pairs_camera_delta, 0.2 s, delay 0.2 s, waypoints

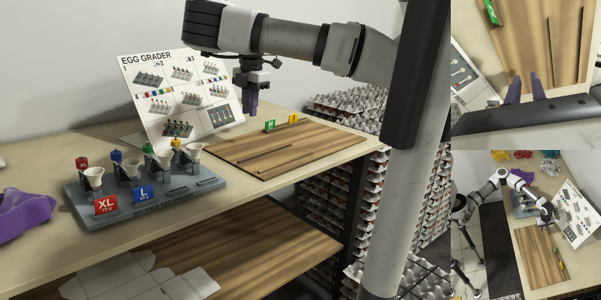R 71 -116 1060, -1 92 39, 62 31 -72, 21. Base. Camera 423, 1 -92 -39

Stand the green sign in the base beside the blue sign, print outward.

position x=+31 y=-16 z=+44 rotation rx=+0.1 ry=+1.9 rz=+1.2 | base forward=+1 left=+0 turn_left=+0.0
